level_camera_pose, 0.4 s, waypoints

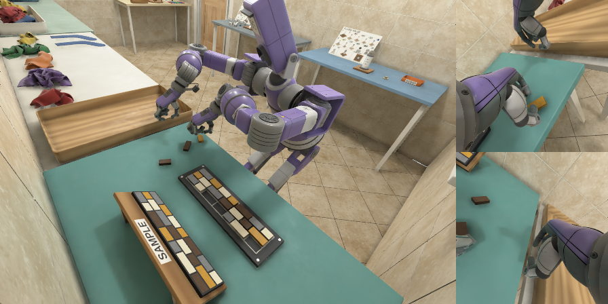R -210 552 845, 0 100 0, -83 0 -55, 15, tips 17 26 106, 17 68 107, 7 44 74, -10 40 66. L -61 577 789, 0 100 0, 97 0 22, 15, tips 17 -26 106, 17 -68 108, 7 -43 74, -10 -41 66. Base. Camera 605, 7 64 76, 99 -10 0
R448638461500600500417500445015t500500500i500500500m500500500r500500500 L485644447500600500597500522015t500500500i500500500m500500500r500500500 B500500500

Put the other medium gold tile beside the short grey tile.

R448638461500600500417500445016m500500499r500500499 L485650447500600500597500522016m500499499
